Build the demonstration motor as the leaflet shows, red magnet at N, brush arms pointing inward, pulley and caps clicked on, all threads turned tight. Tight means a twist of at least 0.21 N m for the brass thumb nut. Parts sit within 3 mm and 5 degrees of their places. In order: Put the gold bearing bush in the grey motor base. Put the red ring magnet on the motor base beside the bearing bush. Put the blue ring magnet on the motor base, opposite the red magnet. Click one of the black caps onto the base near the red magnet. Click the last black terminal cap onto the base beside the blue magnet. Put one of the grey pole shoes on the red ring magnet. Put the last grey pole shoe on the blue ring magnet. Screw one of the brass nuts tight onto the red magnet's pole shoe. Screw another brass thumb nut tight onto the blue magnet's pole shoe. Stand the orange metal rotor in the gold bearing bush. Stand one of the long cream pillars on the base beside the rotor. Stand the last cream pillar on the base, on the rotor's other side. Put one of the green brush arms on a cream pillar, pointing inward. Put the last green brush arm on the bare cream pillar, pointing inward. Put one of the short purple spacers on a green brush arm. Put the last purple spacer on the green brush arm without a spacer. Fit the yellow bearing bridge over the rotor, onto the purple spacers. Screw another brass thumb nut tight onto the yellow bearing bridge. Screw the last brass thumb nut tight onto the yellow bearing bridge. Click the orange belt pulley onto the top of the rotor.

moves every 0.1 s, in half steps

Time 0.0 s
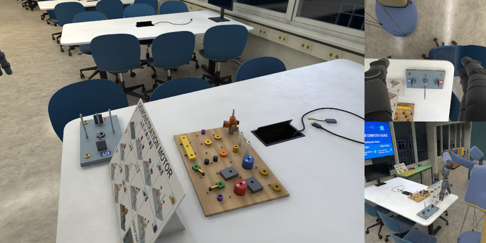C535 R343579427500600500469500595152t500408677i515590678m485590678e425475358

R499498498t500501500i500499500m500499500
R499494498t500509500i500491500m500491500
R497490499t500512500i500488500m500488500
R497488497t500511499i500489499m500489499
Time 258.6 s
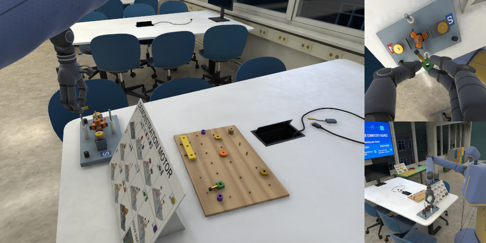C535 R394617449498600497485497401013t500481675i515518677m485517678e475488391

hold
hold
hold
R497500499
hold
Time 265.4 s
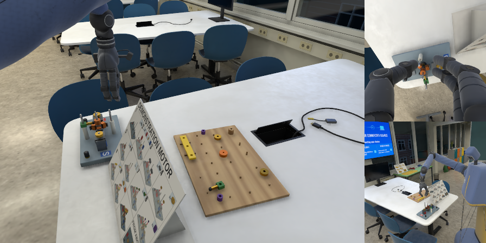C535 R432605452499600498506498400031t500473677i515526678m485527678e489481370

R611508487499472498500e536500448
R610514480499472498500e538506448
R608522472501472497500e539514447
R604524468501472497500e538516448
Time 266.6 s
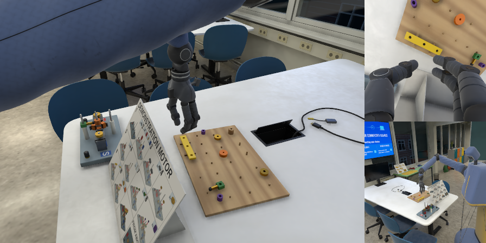C535 R495625425501600498564498423031t500473677i515526678m485527678e514495331

R575538424499472498500e535548418
R573540418499472498500
R567540416499472498500
R561540413499470498500e526556409
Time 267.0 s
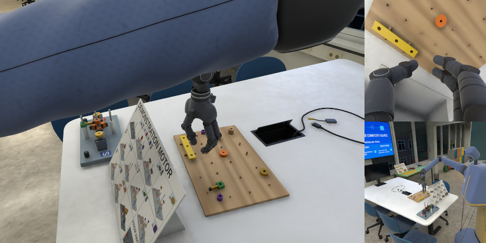C535 R510634408502600498578498438031t500473677i515526678m485527678e520503313

R557538412499470498500e523560406
R553536410499470498500e515546412
R544530418499472498500
R532524430499476498500
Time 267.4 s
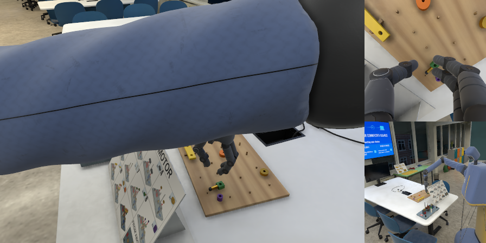C535 R520641391502600498590497456031t500473677i515526678m485527678e523512294

R520518447499480498500
R511510462499486498500e502524462
R504502480e502518479
R501500493e502512490
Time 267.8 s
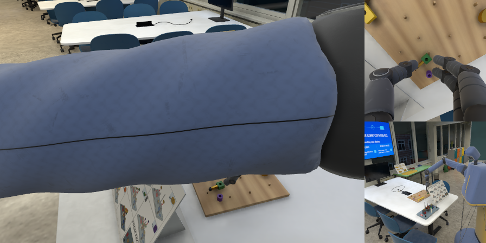C535 R523644384503600499593497463031t500473677i515526678m485527678e524516285

hold
hold
R498514501500498500500
R498530501t500505500i500495500m500496501
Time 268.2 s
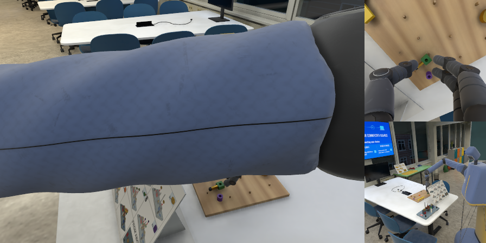C535 R523646384503600498593497464031t500473677i515526678m485526678e524517286

R498532501t500512500i500487500m500489501
R496524500m500488500e503522503
R496512500t500506499i500494499m500493499e504526494
R496502500m500498499e503522492
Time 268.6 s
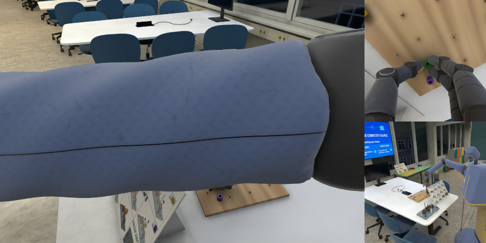C535 R523651384503600499593497464010t500483677i515516678m485517678e524521287

R491500500t500503498i500498498m500498498
R485500500t500504499i500496499m500497499
R478498501i500496499
R478498501t500503499
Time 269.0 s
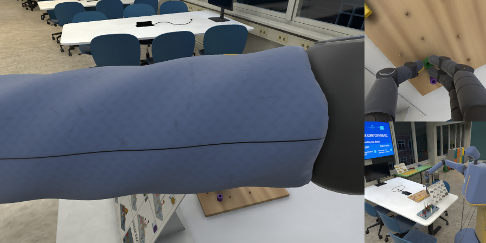C535 R521651384503600499593497464009t500484676i515516678m485516678e525522287

R478498501t500503499i500495499m500497499
R480500500
R478500501
R478500501i500497499
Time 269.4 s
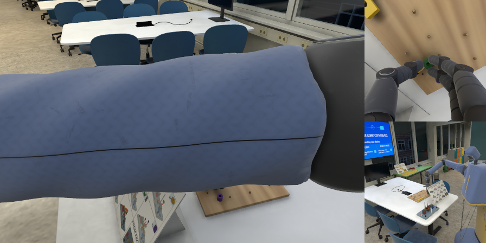C535 R516651385503600499593497464008t500485676i515515678m485516678e525522288

R478500501t500501500i500499500m500499500
R481500502t500499500i500501500m500501500
Rt500498500i500502500m500503500
Rt500496500i500503500m500504500
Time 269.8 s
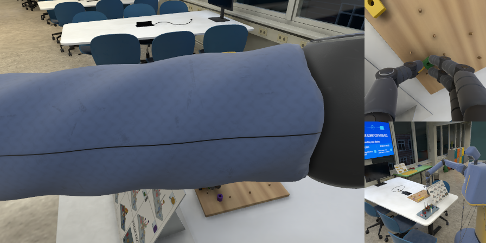C535 R514651385503600499593496464011t500483676i515517678m485518678e525522288

Rt500495500i500505500m500505500
Rt500490500i500510500m500510500
Ri500511500m500510500
Ri500506500m500504500
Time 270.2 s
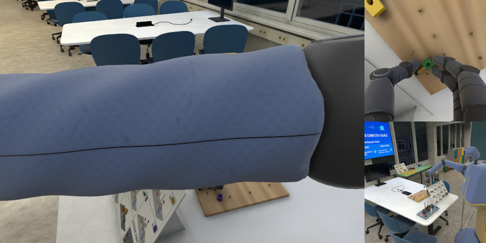C535 R514651385503600499593497464031t500474676i515527678m485527678e525522289

Ri500501500
hold
R497494499
hold
hold
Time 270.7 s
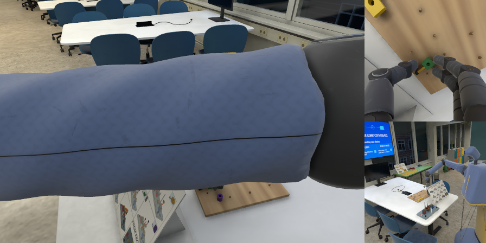C535 R514651385503600499593497464031t500473676i515526678m485526678e525522288

hold
R500506500500498500500t500507500i500492500m500493500
R502514499t500511500i500489500m500489500
R501512497500498500500t500511500i500489500m500489500
Rt500501500i500498500m500499500
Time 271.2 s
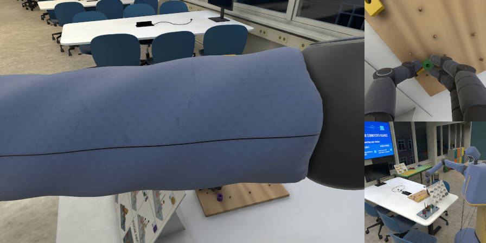C535 R514653385502600499594497465016t500480676i515519678m485519678e525523289

Rt500507497i500495498m500495498
R499504498499500498500t500514493i500490495m500490495
Rt500517492i500487494m500487494
Rt500517493i500487495m500486495
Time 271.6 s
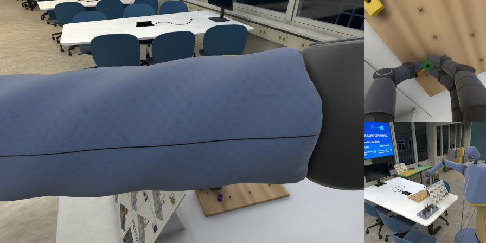C535 R514653385503600499594497466014t500482675i515517677m485519677e525523289

R498498496
R498490496
R497478499
R496462511500502500500
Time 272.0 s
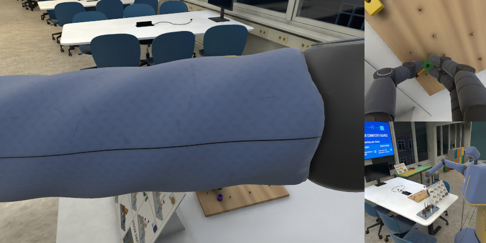C535 R514651385503600499594497465013t500482675i515517677m485519677e525523288

R496454524500504500500
R490452546499506498500e498472543
R485452568499506498500
R479452589500508500500
